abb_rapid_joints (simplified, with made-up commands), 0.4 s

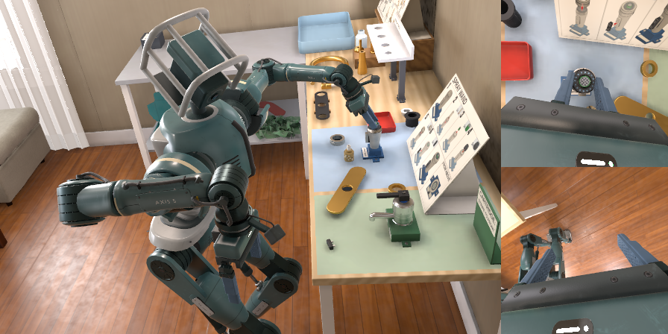R joints 16 124 -2 104 126 -96 10, 317 -450 327, 0 0 -100, 0 -100 0, 110. L joints 122 100 -119 113 -104 66 -159, 422 495 132, 50 5 -86, 9 -100 0, 35. Torso joints 304. Base. Camera 645 -1052 1023, -35 75 -55, 93 34 -13
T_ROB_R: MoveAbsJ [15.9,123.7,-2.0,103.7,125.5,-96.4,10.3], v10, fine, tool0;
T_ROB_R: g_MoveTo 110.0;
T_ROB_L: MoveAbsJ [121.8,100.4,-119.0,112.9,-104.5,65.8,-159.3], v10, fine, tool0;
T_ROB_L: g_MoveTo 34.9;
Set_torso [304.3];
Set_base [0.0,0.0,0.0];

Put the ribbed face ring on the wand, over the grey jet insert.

T_ROB_L: MoveAbsJ [121.5,100.6,-119.2,113.1,-104.7,65.4,-159.2], v10, fine, tool0;
T_ROB_L: g_MoveTo 45.9;
Set_base [-0.1,0.1,0.0];
